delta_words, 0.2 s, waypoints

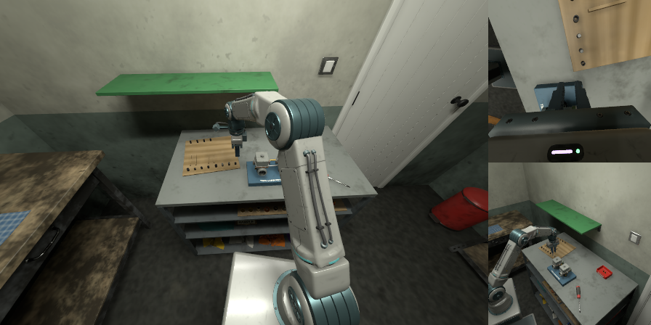R -33 540 589, 0 100 0, -5 0 100, 18. Camera 672, 0 72 69, 100 0 0

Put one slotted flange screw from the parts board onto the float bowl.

R left 55 down 28 away 16 tipaway 0
